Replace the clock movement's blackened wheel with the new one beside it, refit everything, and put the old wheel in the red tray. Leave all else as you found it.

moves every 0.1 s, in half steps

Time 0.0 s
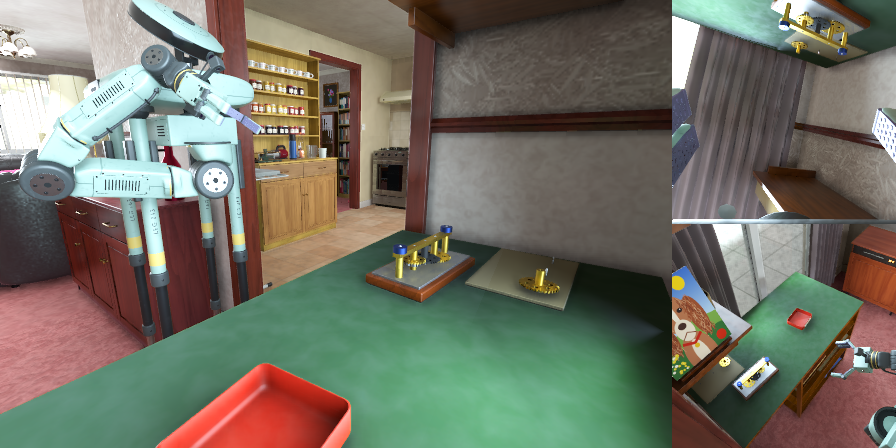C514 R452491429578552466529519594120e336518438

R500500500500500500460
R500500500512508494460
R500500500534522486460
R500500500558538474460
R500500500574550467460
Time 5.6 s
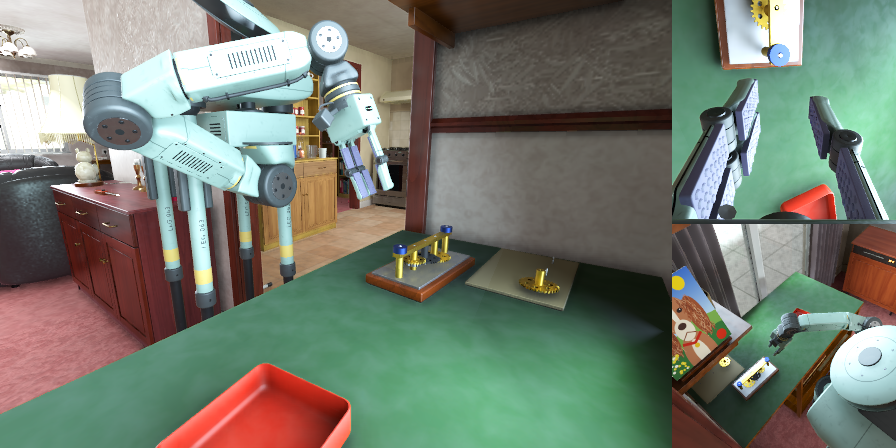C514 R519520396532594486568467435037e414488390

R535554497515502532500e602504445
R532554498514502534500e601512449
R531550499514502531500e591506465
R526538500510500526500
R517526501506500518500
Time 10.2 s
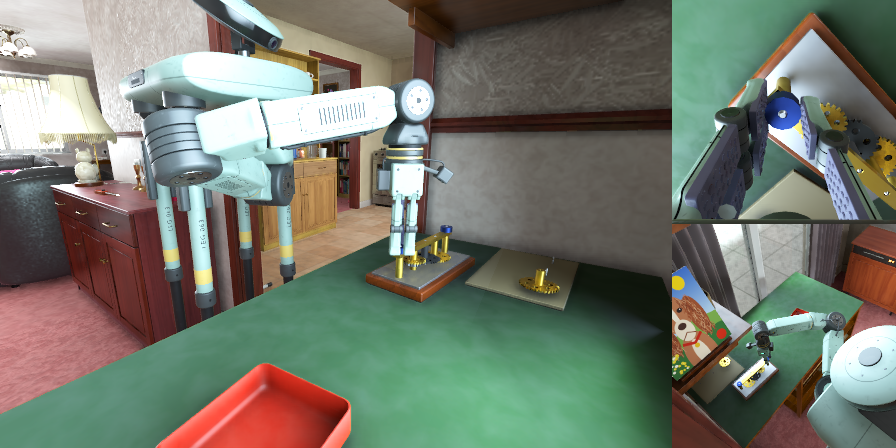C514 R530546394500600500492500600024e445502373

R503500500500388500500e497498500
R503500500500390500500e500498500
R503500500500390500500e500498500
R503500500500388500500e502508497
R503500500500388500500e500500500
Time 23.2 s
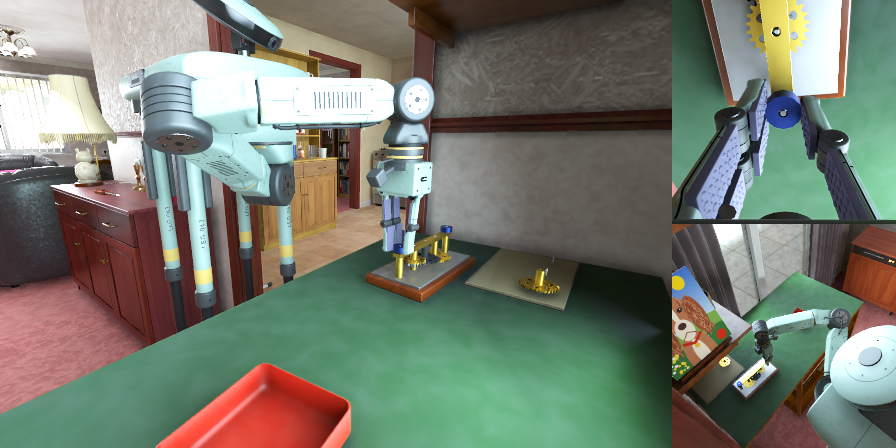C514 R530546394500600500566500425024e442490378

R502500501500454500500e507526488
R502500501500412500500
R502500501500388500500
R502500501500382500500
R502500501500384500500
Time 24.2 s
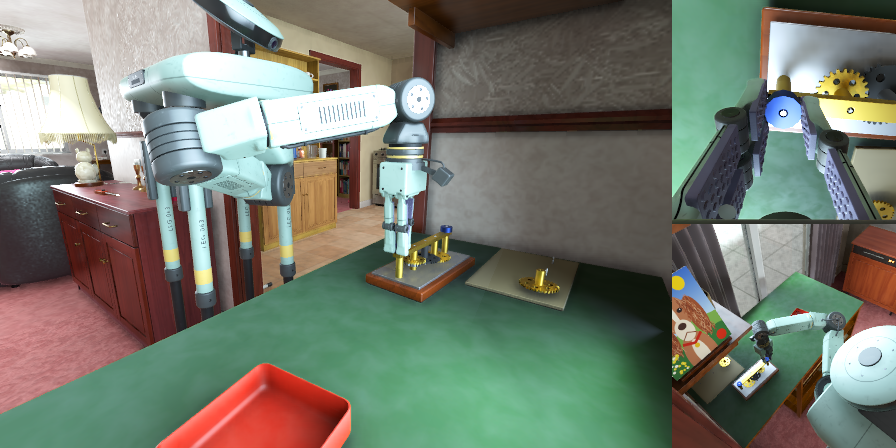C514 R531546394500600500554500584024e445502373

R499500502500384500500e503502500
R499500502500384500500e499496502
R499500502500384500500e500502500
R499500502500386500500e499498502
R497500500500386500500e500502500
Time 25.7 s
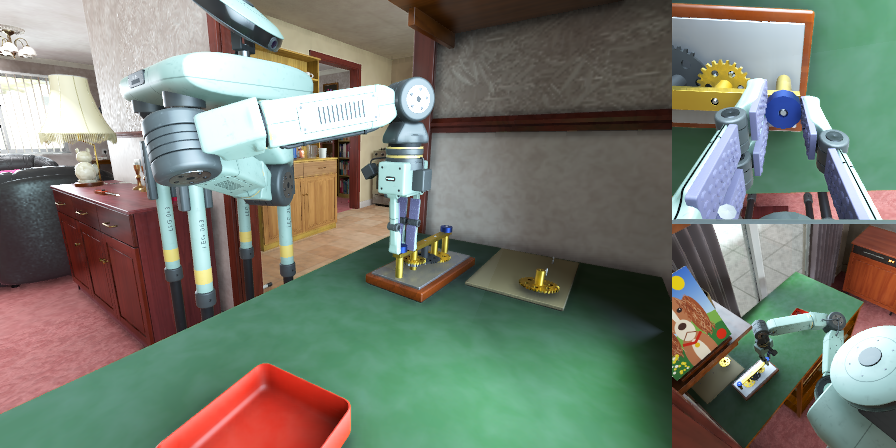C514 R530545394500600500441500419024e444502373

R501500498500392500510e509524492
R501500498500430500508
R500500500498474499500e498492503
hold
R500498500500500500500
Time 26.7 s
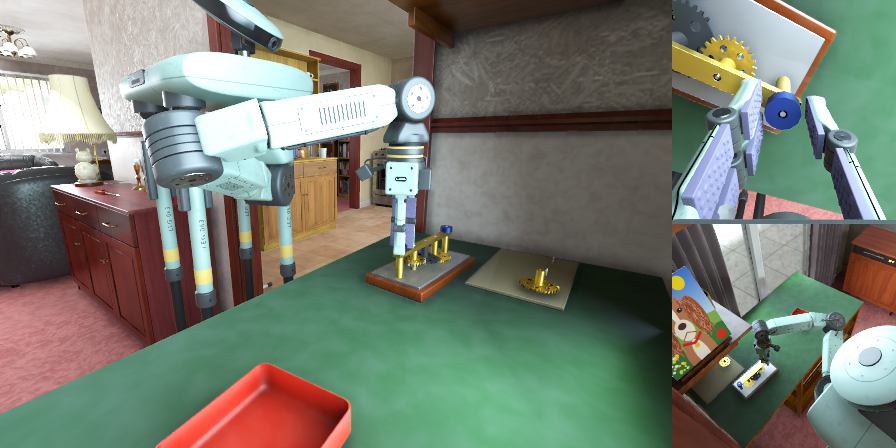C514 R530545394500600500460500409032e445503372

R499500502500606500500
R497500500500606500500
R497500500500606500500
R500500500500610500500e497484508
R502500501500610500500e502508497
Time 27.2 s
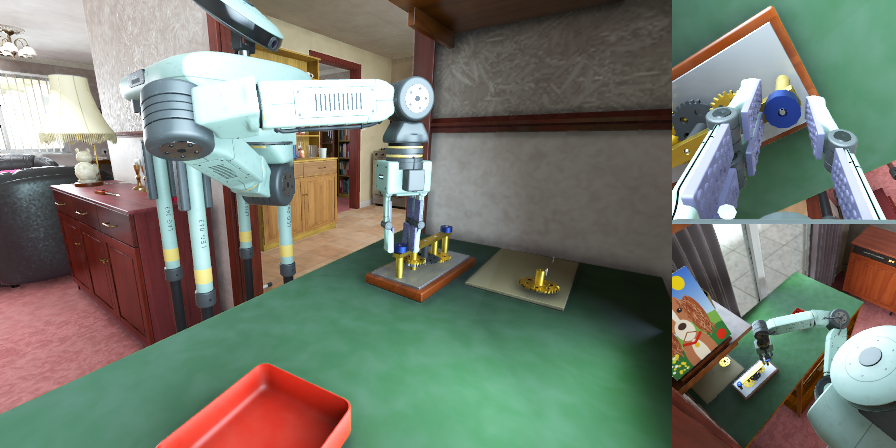C514 R530545394500600500402500480032e442493376

R500502500500610500500e500506497
R500500500500608500500e498502499
R499498502500608500500e499496502
R502500501500608500500e500502500
R502500501500608500500e499496502
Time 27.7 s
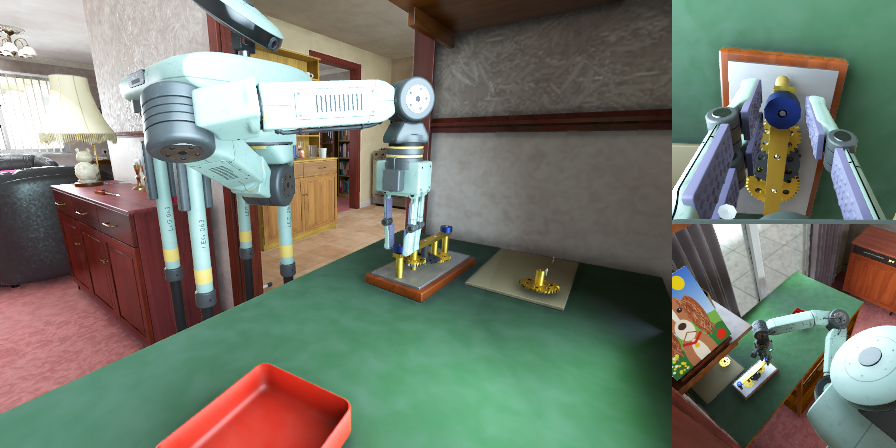C514 R530545394500600500429500570032e442493376

R500500500498610499500e500500500
R500500500498608499500e499496502
R500500500500606500500e502508497
R500500500500606500500e502498501
R501500498500608500500e501504498
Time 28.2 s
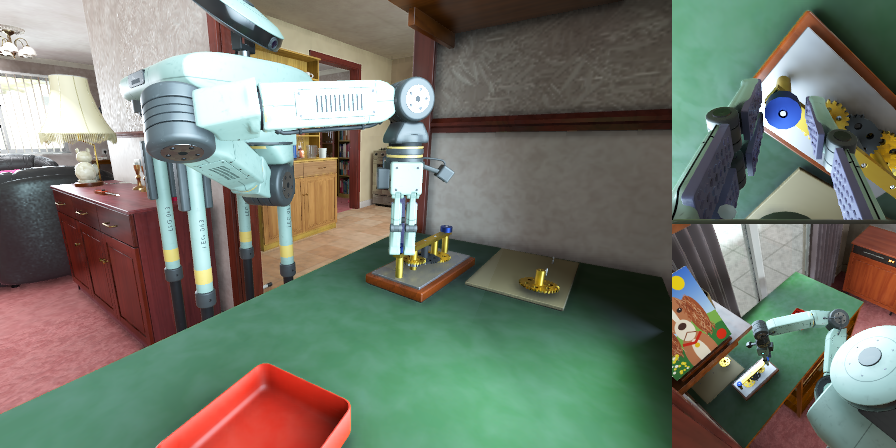C514 R530545394500600500517500599032e442494376

R502500501500610500500e499494502
R502500501500610500500e501502498
R500500500500608500500e499496502
R501500498500608500500e500506497
R501500498500608500500e498494503
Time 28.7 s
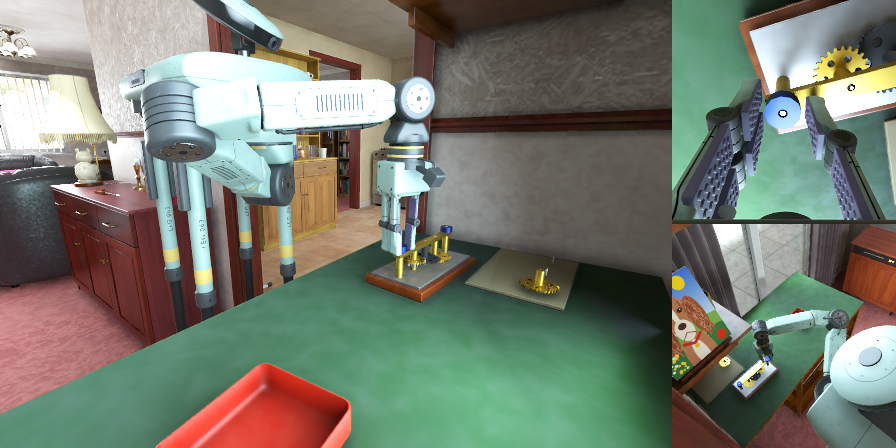C514 R531545394500600500591500542032e443493376

R501500498500608500500e500500500
R498500499500610500500e498502499
R500500500500610500500e501510496
R500502500500610500500
R500500500500608500500e498488506
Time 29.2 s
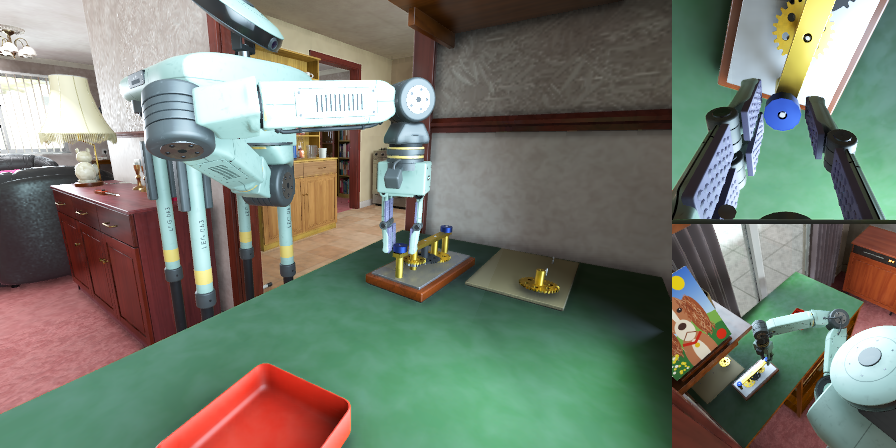C514 R531545394500600500585500448032e442493376

R498498499500600500500e499494502
R500500500500564500500
hold
R500500500500504500500
R500500500500500500485
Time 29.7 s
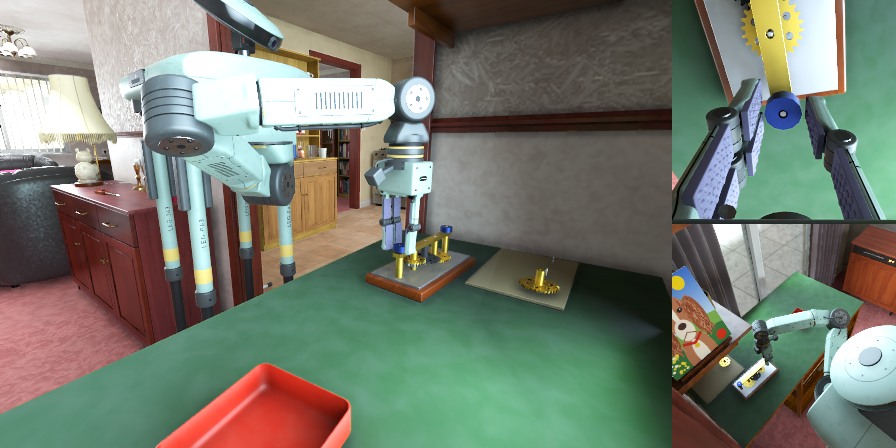C514 R531545394500600500559500420032e442491377

hold
R500500500
hold
hold
hold
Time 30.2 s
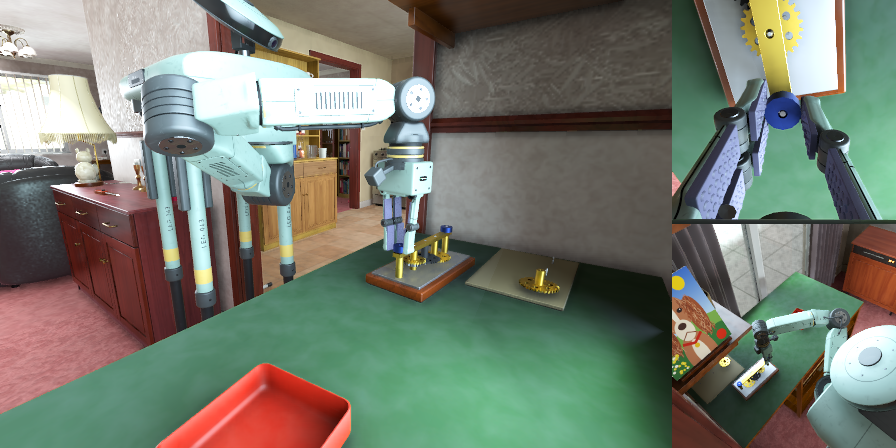C514 R531545394500600500559500420024e442491377

hold
R500500500500500500490
R500500500500494500500
R500500500500458500500
R500500500500416500500e508540483
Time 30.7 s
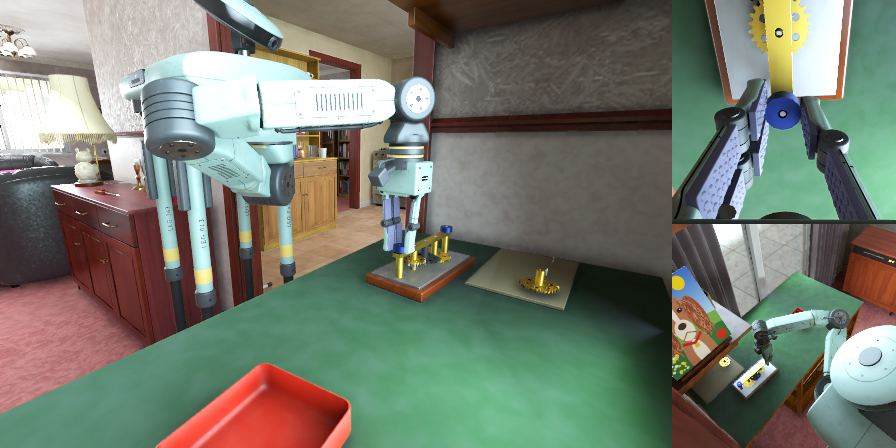C514 R531545394500600500574500433024e442493376

R500500500500396500500
R500500500500392500500
R500500500500390500500
R500500500500392500500e504514495
R500500500500394500500e500500500
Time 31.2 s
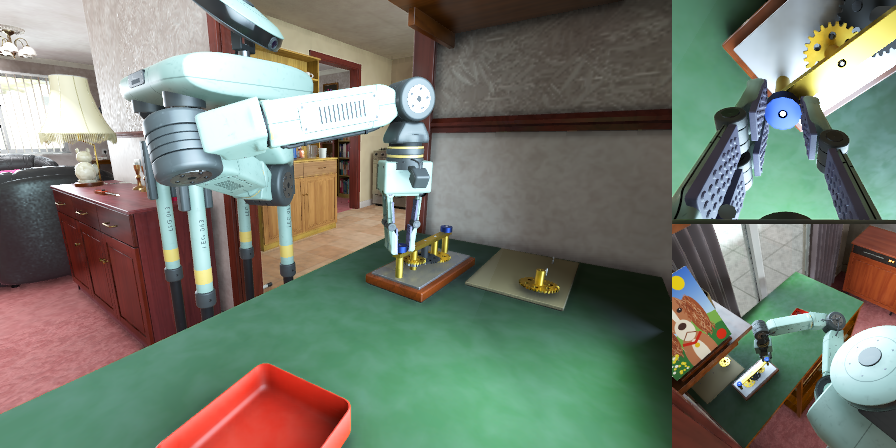C514 R531545394500600500597500522024e445502373

R500500500500390500500e500492503
R500498500500390500500e500500500
R500498500500392500500e499494502
R500498500500392500500
R500498500500390500500e497498500
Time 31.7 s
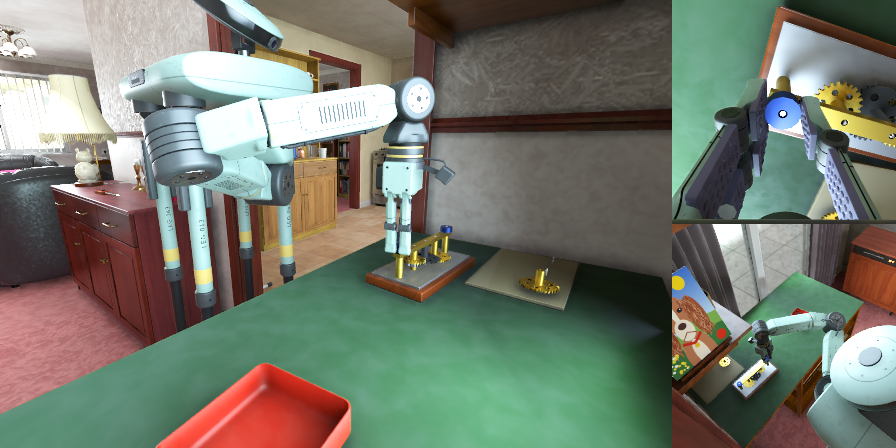C514 R530545394500600500536500593024e445502373

R500498500500392500500e500500500
R500498500500392500500e495490503
R500498500500390500500e500500500
R500498500500392500500e498492503
R500498500500392500500e501504498
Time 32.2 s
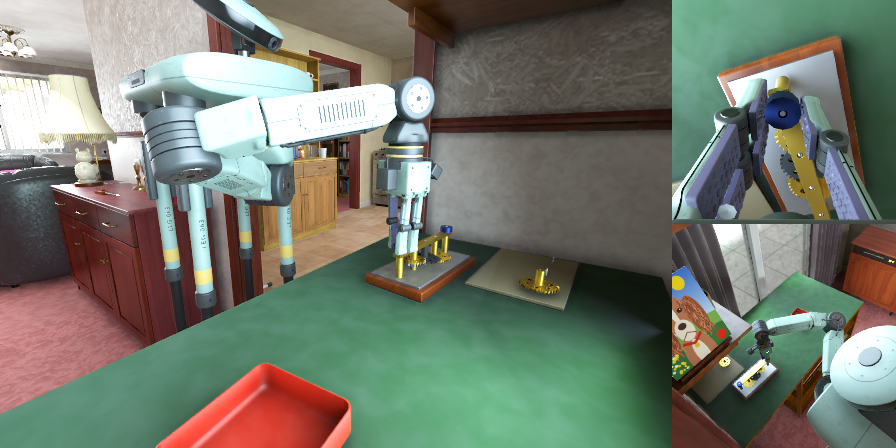C514 R530545394500600500444500583024e444502373

R500498500500390500500e500500500
R500498500500390500500e501504498
R500498500500392500500e499496502
R500498500500392500500e500498500
R500498500500390500500e499494502
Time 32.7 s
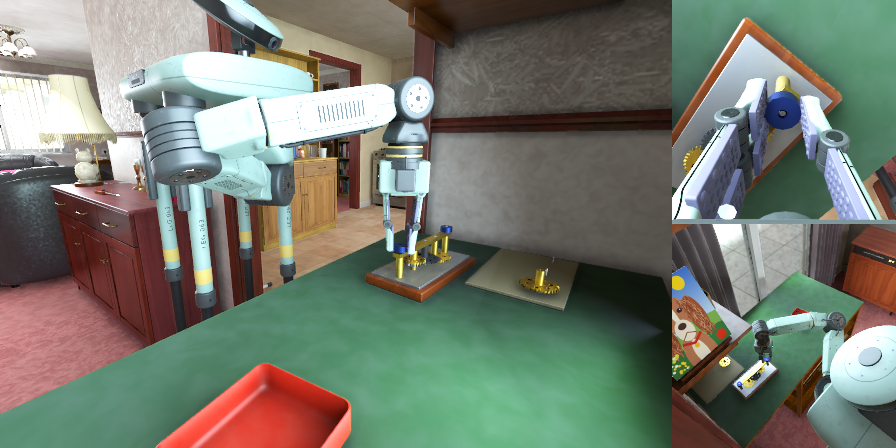C514 R530545394500600500400500500024e444502373

R500498500500390500500e500500500
R500498500500392500500e504508498
R500498500500390500500e502498501
R500498500500392500500e502498501
R500496500500392500500e500492503
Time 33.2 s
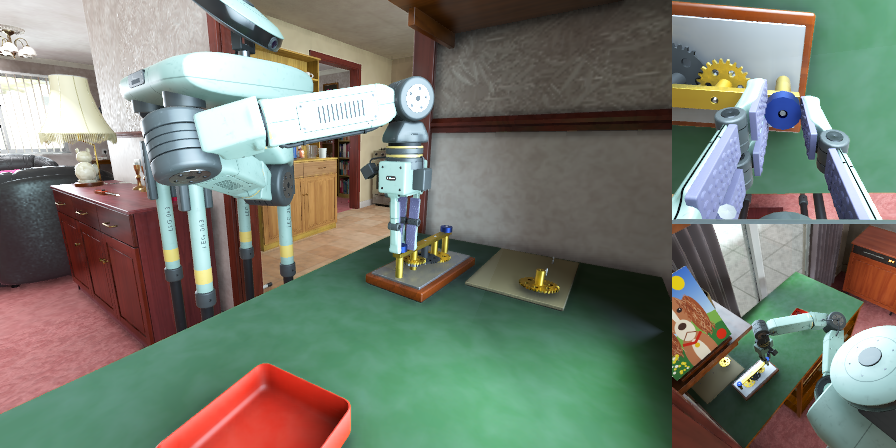C514 R530545394500600500443500418024e444502373

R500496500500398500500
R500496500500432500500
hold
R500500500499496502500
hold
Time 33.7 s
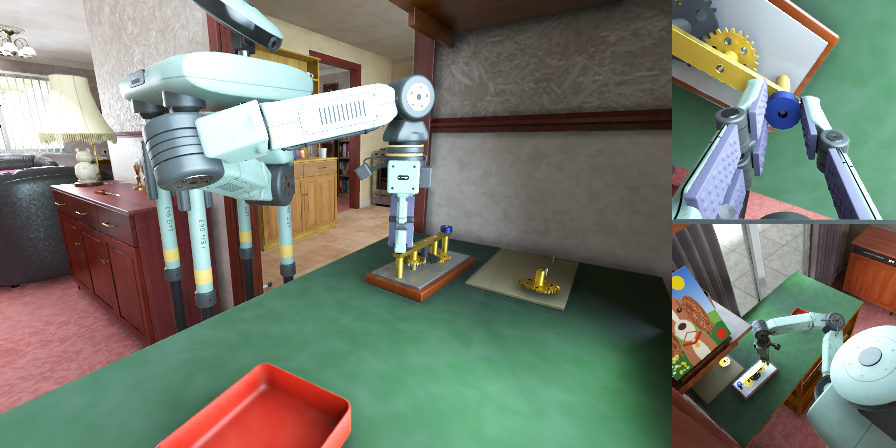C514 R530545394500600500479500402024e445504372

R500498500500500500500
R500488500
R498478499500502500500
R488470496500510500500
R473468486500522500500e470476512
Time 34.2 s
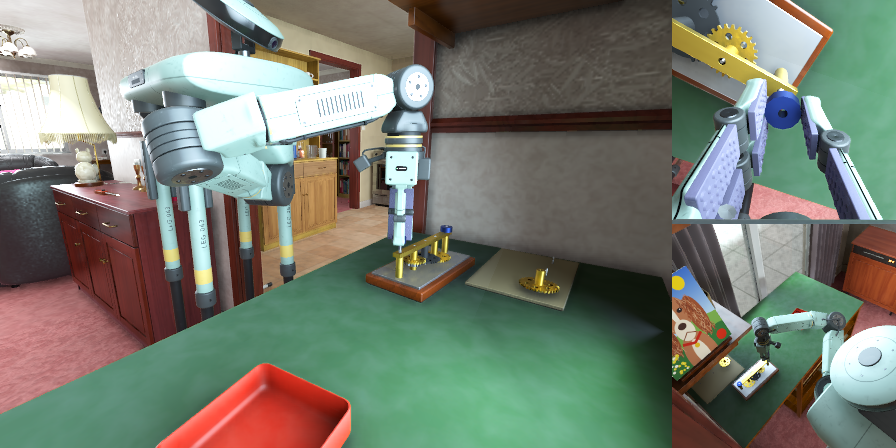C514 R529540393500600500474500403025e444502373

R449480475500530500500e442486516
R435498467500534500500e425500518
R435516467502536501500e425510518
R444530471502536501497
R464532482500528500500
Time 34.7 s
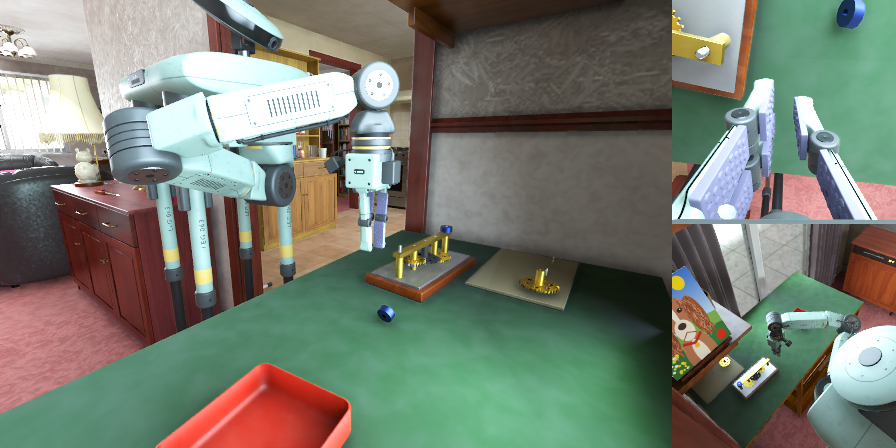C514 R514543386500600500446500416016e428502377

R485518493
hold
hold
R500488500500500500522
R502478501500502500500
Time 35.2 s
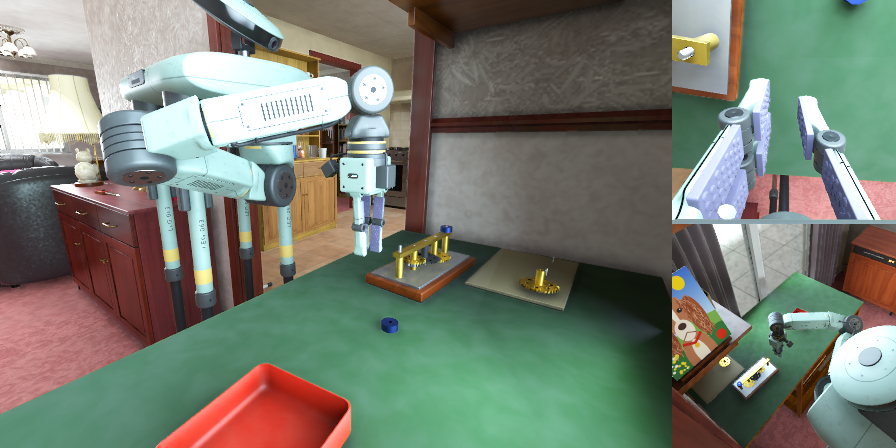C514 R513542385501600500444500417024e425503378

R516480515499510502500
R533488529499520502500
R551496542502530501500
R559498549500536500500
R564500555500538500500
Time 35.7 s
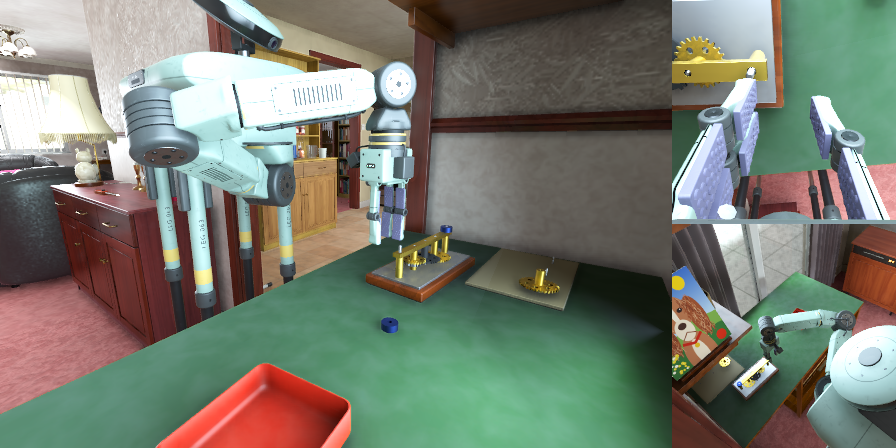C514 R524540394499600499426499432039e435495377

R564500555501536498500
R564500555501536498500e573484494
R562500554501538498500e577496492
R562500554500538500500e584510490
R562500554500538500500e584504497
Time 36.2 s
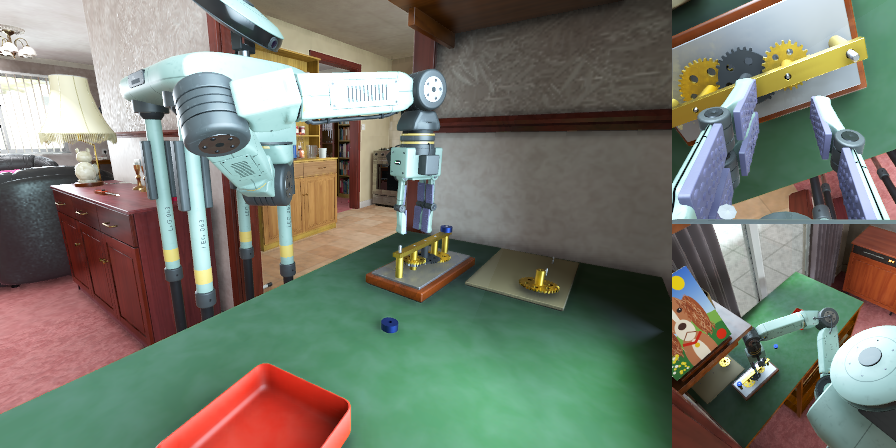C514 R540540409499600500408499460039e455491376

R564500555500536497500e582500503
R565500556500538497500e583504504
R562500554501538498500e581502510
R560502553500536500500e583506514
R557500550500534500500e576512514
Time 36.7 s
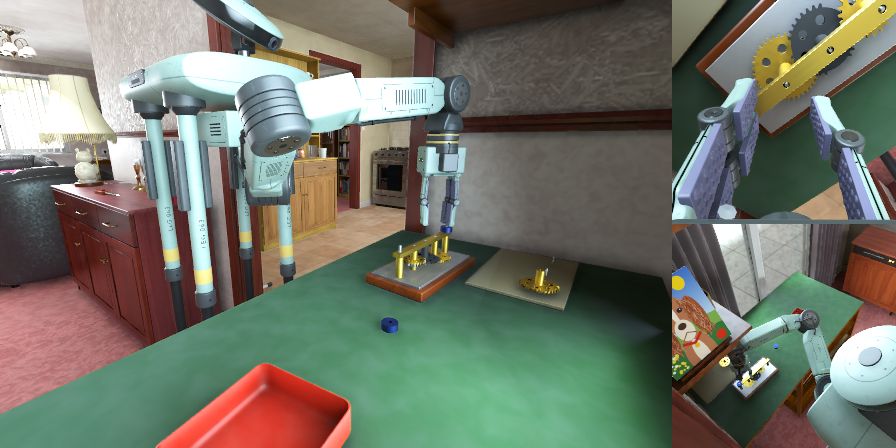C514 R557540423499600500400499493039e477491378

R552500544501530498500e563504517
R537500531500522497500e540494517
R522498520500520497500
R511500509500552500500e513506503
R503500502500590500500e504500501
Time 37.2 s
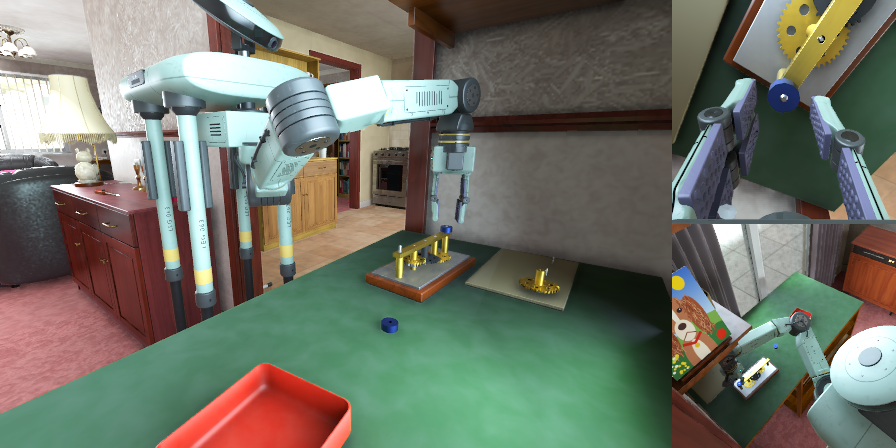C514 R564540429499600500404499528039e488491381

R500500500500610500500e501504498
R498500499498614499500e496496499
R500500500501614498500e500506497
R500500500500616500500e497496500
R500500500500616500500e501506498
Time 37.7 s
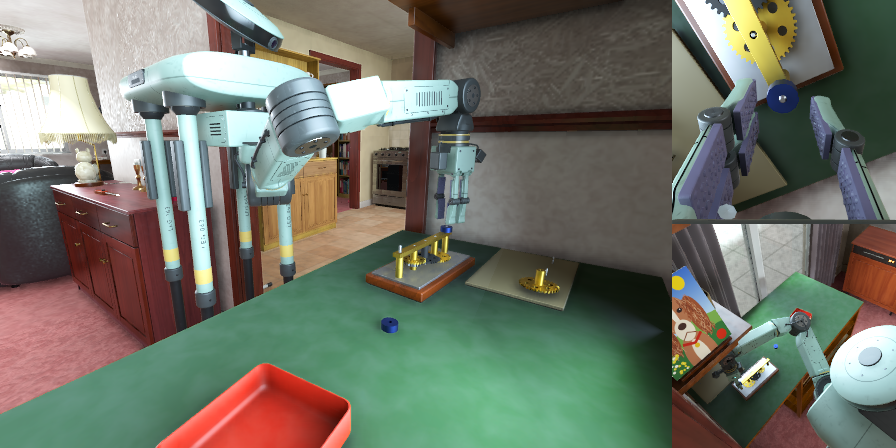C514 R564540429500600500473500596039e488492381

R500500500500614500500e499496502
R500500500500614500500e501504498
R500500500500614500500e498492503
R502500501500614500500e501504498
R500500500498614499500e499496502
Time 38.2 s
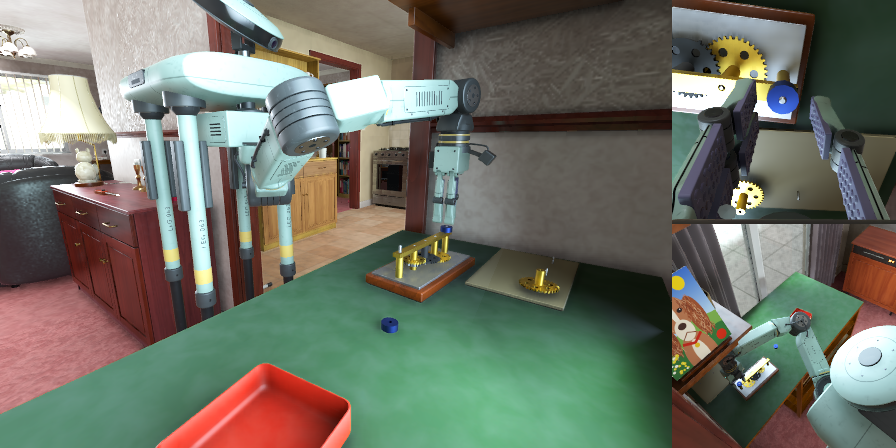C514 R564540429500600500569500573039e488491381

R500500500498616499500e501504498
R498500499500614500500e496494502
R500500500500614500500e501504498
R500500500500608500500e499496502
R502500501500572500500
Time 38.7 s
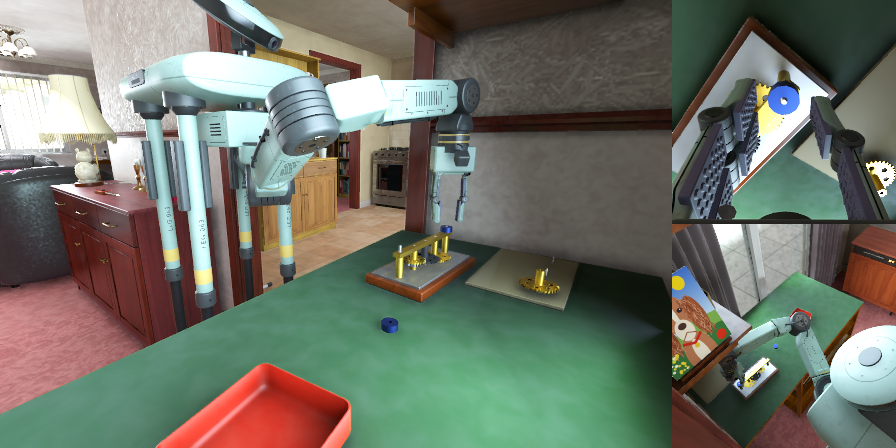C514 R564540429500600500599500484039e488491381

R500500500500534500500
hold
hold
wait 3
R501500498
hold
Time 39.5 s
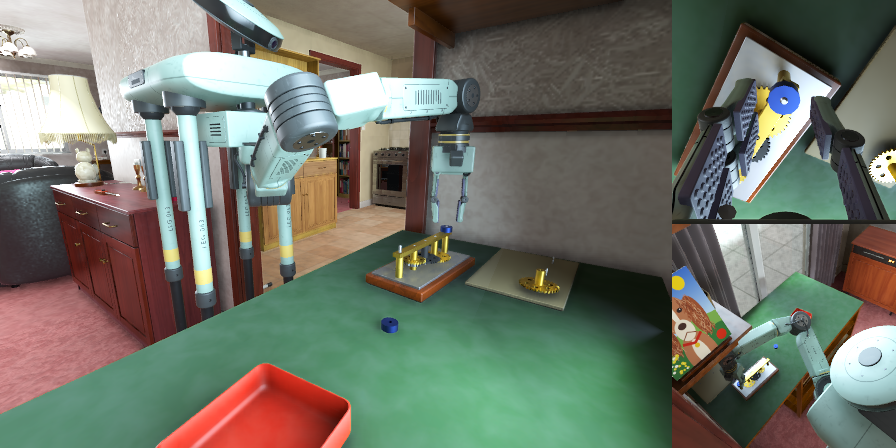C514 R564540429500600500597500477039e487490382

hold
hold
R500512500500502500495
R501522498
R501528498
R500526500
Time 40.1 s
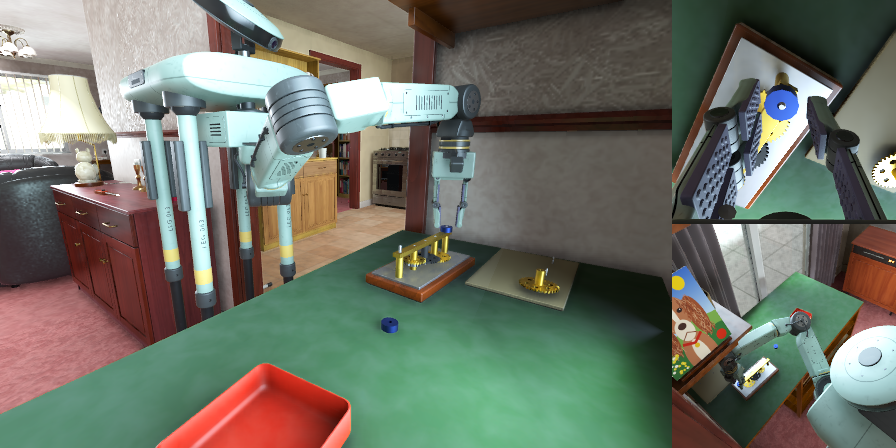C514 R564544428500600500597500476034e488491381

R499516502
hold
hold
R500500500500500500479
hold
hold
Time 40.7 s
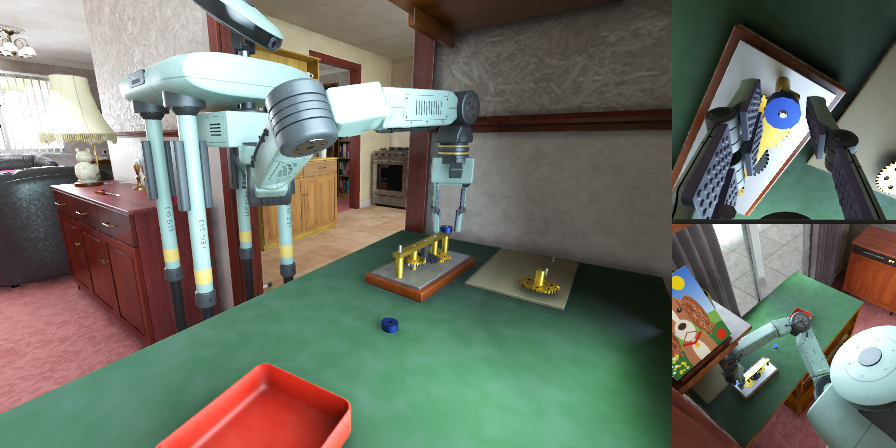C514 R564546429500600500597500476030e488492381

hold
R503500500
hold
hold
hold
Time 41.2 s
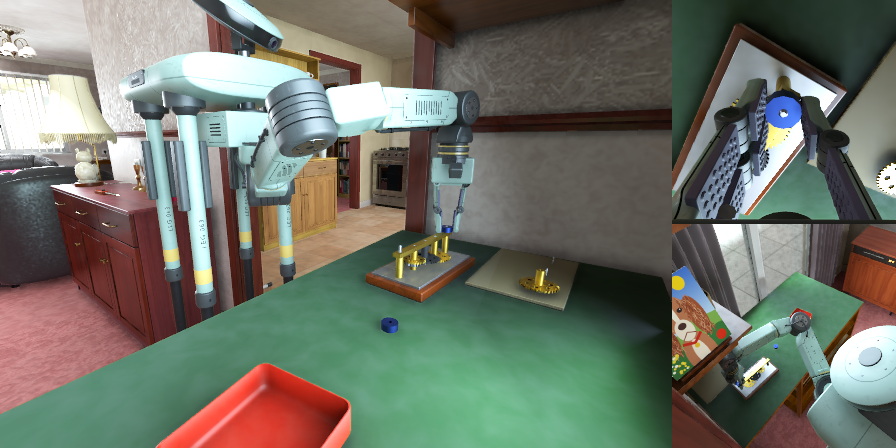C514 R564546428500600500597500476024e488492381

R502500501501496498500
R502500501501480498500
R502500501500458500500
R502500501500426500500e512532491
R502500501500402500500
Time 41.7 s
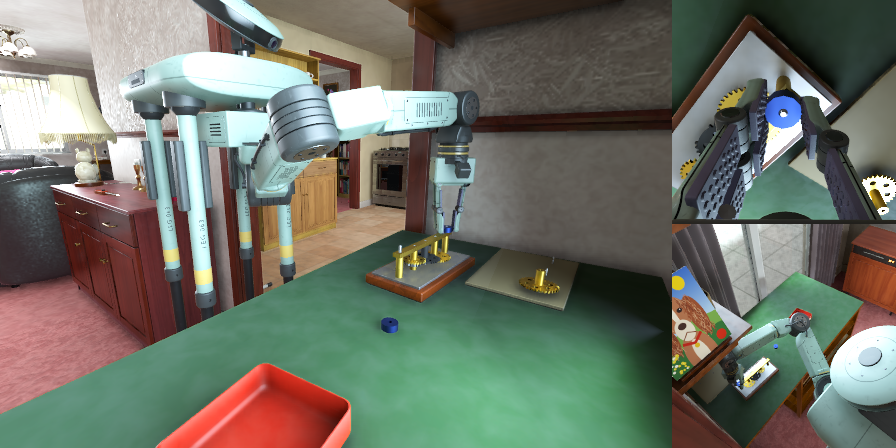C514 R564546428500600500600500504024e488495380

R502500501500388500500
R502500501500384500500
R502500501500384500500
R500500503502384501500e506510499
R500500503500382500500
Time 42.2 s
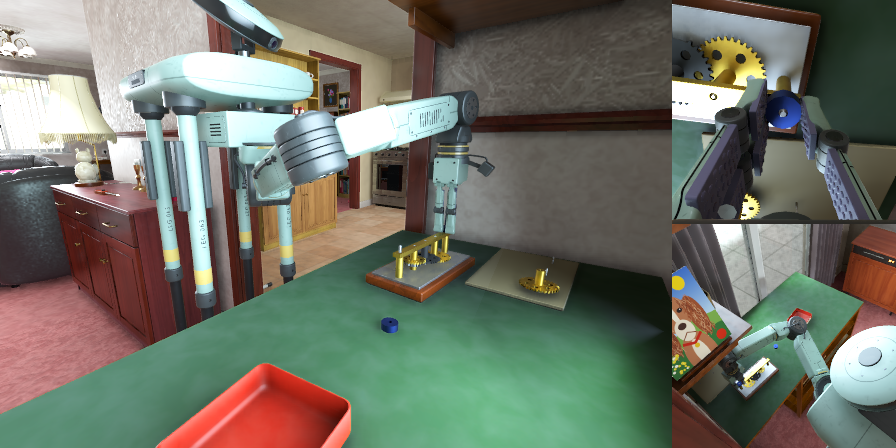C514 R564546429500600500550500587024e491503378

R500500503500382500500e499492502
R500500500500384500500
R500500500500386500500e499494502
R500500500500384500500e499496502
R500500500500384500500e500500500
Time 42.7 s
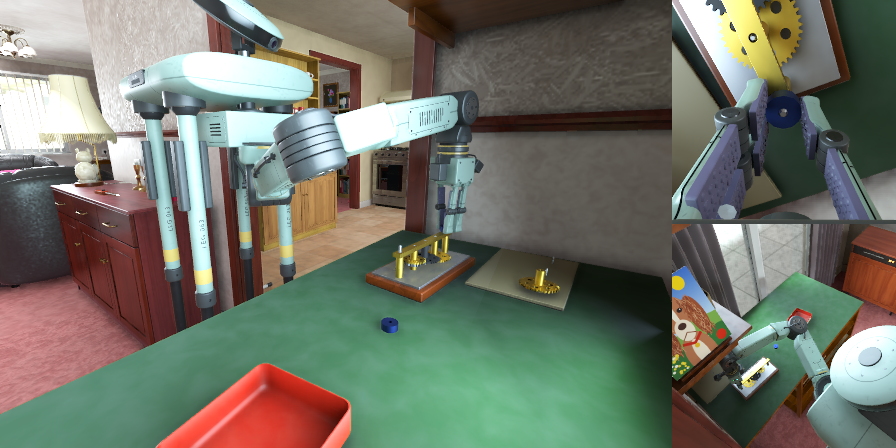C514 R564546429500600500450500587024e491502378

R500500500500386500500e499494502
R500500500500384500500
R500500500500382500500e500502500
R500500500500382500500e500500500
R501500498500384500500e502498501
